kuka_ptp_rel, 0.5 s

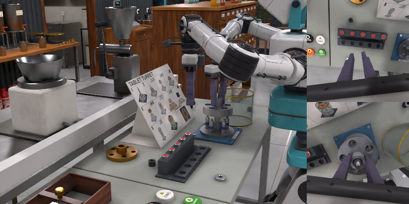R joints 108 15 -101 108 -75 79 -63, 360 -5 150, 0 0 -100, -46 -89 0, 39. L joints 124 71 -102 118 110 -103 63, 359 326 248, 0 0 -100, 26 -96 0, 23. Torso joints 343. Base. Camera -76 1468 614, 43 -85 -29, -89 -45 -2

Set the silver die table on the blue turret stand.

R: PTP_REL {A1 -2.64, A2 -0.65, A3 -2.96, A4 0.46, A5 -3.58, A6 -3.00, A7 0.99}
R: GRIP(29.5)
L: PTP_REL {A1 -0.07, A2 0.05, A3 -0.05, A4 0.09, A5 -0.09, A6 0.10, A7 0.02}
SET_torso({t1 0.9})
